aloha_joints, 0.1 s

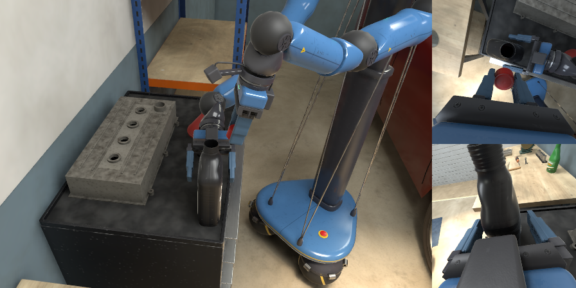R joints -17 53 37 56 -40 -62, 814 128 107, 58 73 -36, 78 -62 0, 94. L joints -1 78 36 8 -105 146, 783 174 255, 16 -13 -98, -61 -79 1, 38. Torso joints 707. Camera 1194 599 675, -51 -61 -61, -78 62 3
[-0.018, 1.370, 0.632, 0.134, -1.833, 2.553, 0.41, -0.292, 0.929, 0.649, 0.970, -0.702, -1.085, 1.00, 0.707]

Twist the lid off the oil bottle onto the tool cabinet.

[-0.018, 1.369, 0.633, 0.134, -1.834, 2.554, 0.30, -0.285, 0.893, 0.728, 0.933, -0.733, -1.036, 1.00, 0.707]
